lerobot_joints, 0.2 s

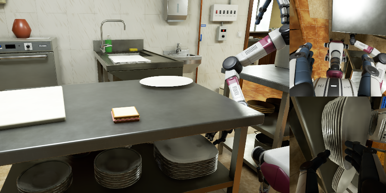R joints 53 37 74 92 -11 57 -71, 548 -188 112, 74 0 -67, 67 0 74, 38, tips 0 -29 145, 23 27 146, 0 26 146, -23 27 146. L joints 137 11 82 80 131 98 -21, 460 -3 725, 0 0 -100, 0 -100 0, 126, tips 0 76 145, 23 -74 147, 0 -74 147, -23 -74 147. Torso joints 214. Camera 1223 732 701, -28 -91 -30, -95 30 0
{"right_j1.pos": 53.0, "right_j2.pos": 36.5, "right_j3.pos": 74.3, "right_j4.pos": 91.8, "right_j5.pos": -10.7, "right_j6.pos": 56.7, "right_j7.pos": -71.3, "right_grip.pos": 30, "right_thumb_x.pos": 0.0, "right_thumb_y.pos": -29.0, "right_thumb_z.pos": 144.7, "right_index_x.pos": 23.0, "right_index_y.pos": 27.0, "right_index_z.pos": 146.4, "right_middle_x.pos": 0.0, "right_middle_y.pos": 26.4, "right_middle_z.pos": 146.2, "right_ring_x.pos": -23.0, "right_ring_y.pos": 26.6, "right_ring_z.pos": 146.2, "left_j1.pos": 137.3, "left_j2.pos": 11.1, "left_j3.pos": 81.8, "left_j4.pos": 80.1, "left_j5.pos": 131.0, "left_j6.pos": 98.0, "left_j7.pos": -21.1, "left_grip.pos": 100, "left_thumb_x.pos": 0.0, "left_thumb_y.pos": 75.7, "left_thumb_z.pos": 144.9, "left_index_x.pos": 23.0, "left_index_y.pos": -74.0, "left_index_z.pos": 146.6, "left_middle_x.pos": 0.0, "left_middle_y.pos": -74.0, "left_middle_z.pos": 146.6, "left_ring_x.pos": -23.0, "left_ring_y.pos": -74.0, "left_ring_z.pos": 146.6, "t1.pos": 214.1}

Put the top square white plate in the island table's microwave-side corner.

{"right_j1.pos": 53.5, "right_j2.pos": 34.4, "right_j3.pos": 74.2, "right_j4.pos": 86.6, "right_j5.pos": -10.0, "right_j6.pos": 53.4, "right_j7.pos": -70.8, "right_grip.pos": 30, "right_thumb_x.pos": 0.0, "right_thumb_y.pos": -28.9, "right_thumb_z.pos": 144.8, "right_index_x.pos": 23.0, "right_index_y.pos": 27.3, "right_index_z.pos": 146.5, "right_middle_x.pos": 0.0, "right_middle_y.pos": 26.8, "right_middle_z.pos": 146.3, "right_ring_x.pos": -23.0, "right_ring_y.pos": 26.9, "right_ring_z.pos": 146.3, "left_j1.pos": 137.3, "left_j2.pos": 11.1, "left_j3.pos": 81.8, "left_j4.pos": 80.0, "left_j5.pos": 131.0, "left_j6.pos": 98.0, "left_j7.pos": -21.2, "left_grip.pos": 100, "left_thumb_x.pos": 0.0, "left_thumb_y.pos": 75.7, "left_thumb_z.pos": 144.9, "left_index_x.pos": 23.0, "left_index_y.pos": -74.0, "left_index_z.pos": 146.6, "left_middle_x.pos": 0.0, "left_middle_y.pos": -74.0, "left_middle_z.pos": 146.6, "left_ring_x.pos": -23.0, "left_ring_y.pos": -74.0, "left_ring_z.pos": 146.6, "t1.pos": 214.1}
